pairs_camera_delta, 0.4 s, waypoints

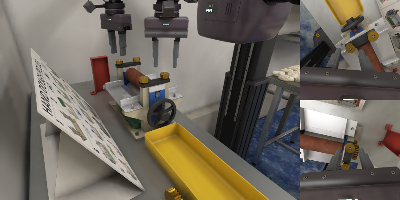R -113 -174 675, 1 88 47, -73 -32 61, 42. L 44 -108 547, 1 88 47, -99 -5 12, 42. Base. Camera 391, -1 -88 -47

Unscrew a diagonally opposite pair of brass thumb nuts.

R: position x=+0 y=+27 z=+15 rotation rx=-0.1 ry=-0.5 rz=-0.2 | L: position x=-1 y=+27 z=+15 | base forward=+0 left=+0 turn_left=+0.0
